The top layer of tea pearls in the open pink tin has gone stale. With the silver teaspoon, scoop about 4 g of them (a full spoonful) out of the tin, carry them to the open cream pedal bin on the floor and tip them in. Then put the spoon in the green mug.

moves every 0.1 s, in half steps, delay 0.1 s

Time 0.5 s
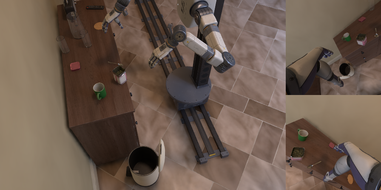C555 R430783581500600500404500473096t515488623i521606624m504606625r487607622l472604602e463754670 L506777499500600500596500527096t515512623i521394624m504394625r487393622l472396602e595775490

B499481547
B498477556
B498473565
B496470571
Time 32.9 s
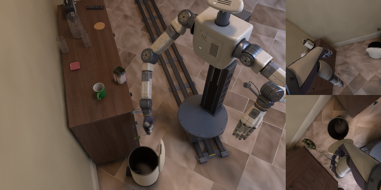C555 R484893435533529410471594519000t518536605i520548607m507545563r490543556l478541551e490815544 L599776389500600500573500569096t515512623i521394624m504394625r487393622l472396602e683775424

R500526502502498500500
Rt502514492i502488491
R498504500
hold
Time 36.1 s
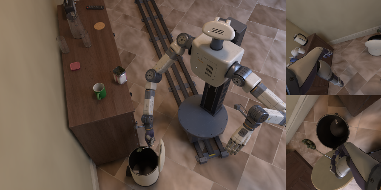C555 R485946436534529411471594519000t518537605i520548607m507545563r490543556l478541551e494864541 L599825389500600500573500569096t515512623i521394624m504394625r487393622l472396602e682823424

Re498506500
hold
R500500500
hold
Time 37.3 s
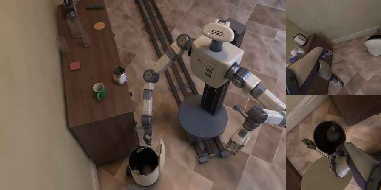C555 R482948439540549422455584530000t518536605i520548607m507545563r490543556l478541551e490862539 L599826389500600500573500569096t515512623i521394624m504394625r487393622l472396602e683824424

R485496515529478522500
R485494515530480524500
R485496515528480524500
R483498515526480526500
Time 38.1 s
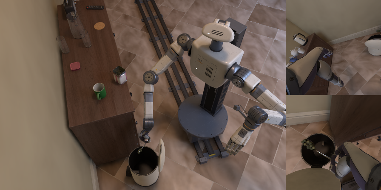C555 R475949447533585459421549537000t518536605i520548607m507545563r490543556l478541551e489852528 L599826389500600500573500569096t515512623i521394624m504394625r487393622l472396602e683824424

R481496509520480531500
R481494509520480531500
R481494509520478531500
R482496505516478533500
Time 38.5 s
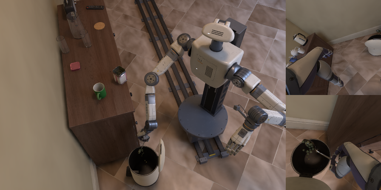C555 R470948449518595476408525530000t518536605i520548607m507545563r490543556l478541551e491850523 L599826389500600500573500569096t515512623i521394624m504394625r487393622l472396602e683824424

R480498505514480533500
R482498505512480535500
R480496505510480535500i503487490
R480496503510478535500
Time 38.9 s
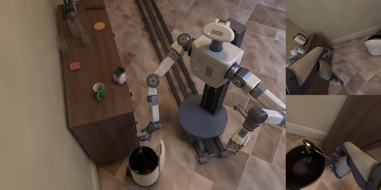C555 R466947451498599487401500517000t518536605i520548607m507545563r490543556l478541551e493849519 L599826389500600500573500569096t515512623i521394624m504394625r487393622l472396602e683824424

R480494501510478535500
R482494501510480533500
R484494501510482531500
R488494501508486526500
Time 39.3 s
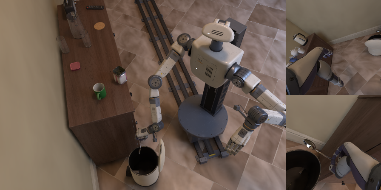C555 R461946451476597492403476501000t518536605i520548607m507545562r490543556l478541551e496850517 L599826389500600500573500569096t515512623i521394624m504394625r487393622l472396602e683824424

R492496500503490518500
hold
hold
R500500500500500500500
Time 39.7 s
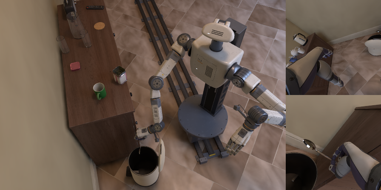C555 R459945452467594492406466495000t518536605i520548607m507545562r490543556l478541551e498851516 L599826389500600500573500569096t515512623i521394624m504394625r487393622l472396602e683824424

hold
hold
R498484502504500500500
R498462502508500498500
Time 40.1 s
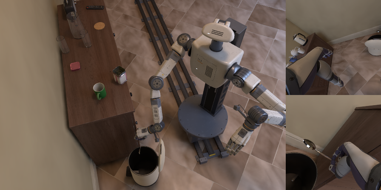C555 R459945452467594493406466495000t518536605i520548607m507545562r490543556l478541551e498851516 L599826389500600500573500569096t515512623i521394624m504394625r487393622l472396602e683824424

R494428504514502495500
R492398504520502495500
R488370507526502494500
R490356507528502492500
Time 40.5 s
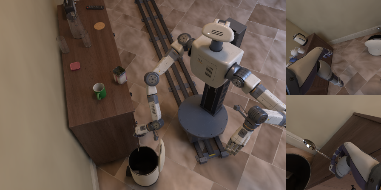C555 R458929453469595503405469492000t518536605i520548607m507545562r490543556l478541551e490840517 L599826389500600500573500569096t515512623i521394624m504394625r487393622l472396602e683824424

R488346507529504490500
R490344507531504490500
R488346507532502492500
R490348507532502492500
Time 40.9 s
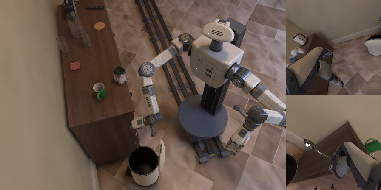C555 R456899455475594522403477488000t518536605i520548607m507545562r490543556l478541551e482819518 L599826389500600500573500569096t515512623i521394624m504394625r487393622l472396602e683824424

R488346505530504492500
R486348507530504492500
R481356513530502492500
R472368526529502490500t501513493
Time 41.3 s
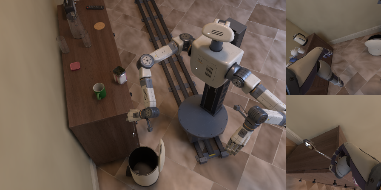C555 R454869457480589541402485486000t518536605i520548607m507545562r490543556l478541551e482801519 L599826389500600500573500569096t515512623i521394624m504394625r487393622l472396602e683824424

R453382547528502492500
R436398568526502492500
R423412585526502494500
R417418591526504494500
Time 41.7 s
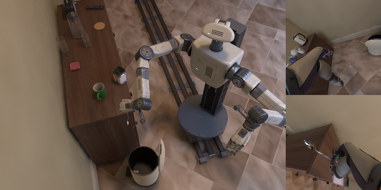C555 R442843471486579559401494485000t518536605i520548607m507545562r490543556l478541551e480786527 L599826389500600500573500569096t515512623i521394624m504394625r487393622l472396602e683824424

R416420593526502494500
R415420591524502493500
R414420594524502495500
R414422594524502495500
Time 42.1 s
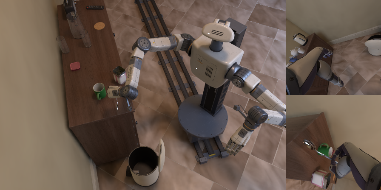C555 R428829488491570571401500486000t518536605i520548607m507545562r490543556l478541551e478781535 L599826389500600500573500569096t515512623i521394624m504394625r487393622l472396602e683825424

R414422594526502494500
R415426591524502495500
R419442587526502498500
R425464581526504502500
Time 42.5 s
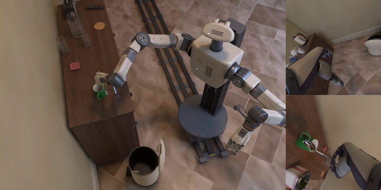C555 R411813507495558581401506489000t518536605i520548607m507545562r490543556l478541551e476776543 L599826389500600500573500569096t515512623i521394624m504394625r487393622l472396602e683825424

R436494570527506510500
R447518555523506515500
R466526536517504513500
R481522521511502509500
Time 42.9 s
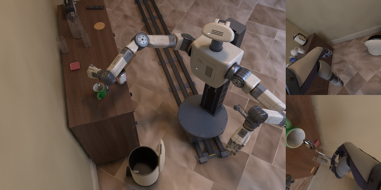C555 R398812521495543590400502494000t518536605i520548607m507545562r490543556l478541551e475779544 L599826389500600500573500569096t515512623i521394624m504394625r487393622l472396602e683825424

R493514510506500506500
R496506504504500504500
hold
hold
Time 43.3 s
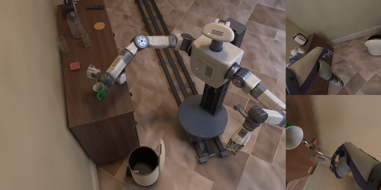C555 R397814523494539592400498494000t518536605i520548607m507545562r490543556l478541551e474781544 L599826389500600500573500569096t515512623i521394624m504394625r487393622l472396602e683824424

hold
R502512498
R502526498e492520504
R500548500e486534507
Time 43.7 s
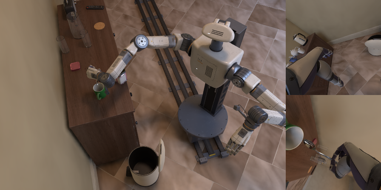C555 R397816523494539592400498494000t518536605i520548607m507545562r490543556l478541551e473783544 L599826389500600500573500569096t515512623i521394624m504394625r487393622l472396602e683824424

R498564500e486540505
R498572500
R498572498
R500562498
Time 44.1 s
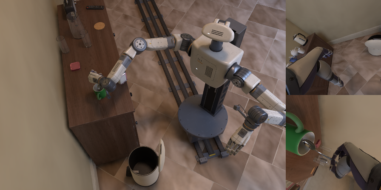C555 R396828523494539592400498494000t518536605i520548607m507545562r490543556l478541551e471789545 L599826389500600500573500569096t515512623i521394624m504394625r487393622l472396602e683824423

R500552496
R500542498
R498536498
R498534498
